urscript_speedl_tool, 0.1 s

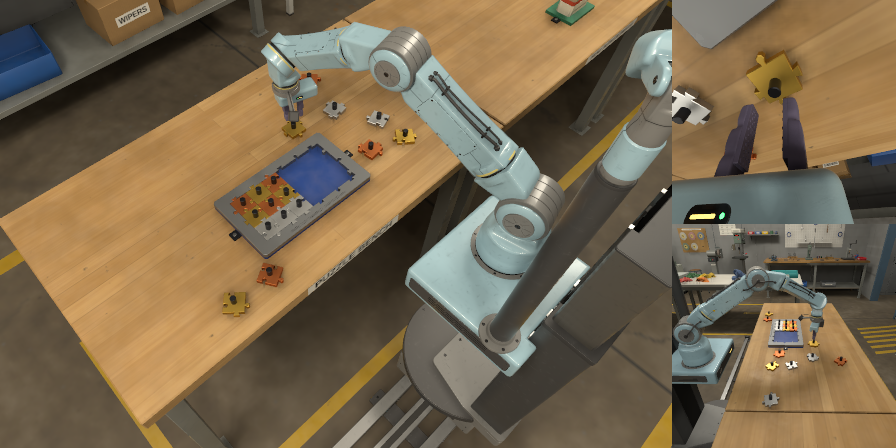R -115 996 993, 1 100 0, -89 1 -45, 26. Base. Camera 1060, 1 84 55, 100 -1 0

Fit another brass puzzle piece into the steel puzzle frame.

speedl(in_tool([0.004, 0.000, 0.069, 0.00, 0.00, 0.00]), a=5)
rq_move(162)
set_base([0.000, 0.000, 0.00])
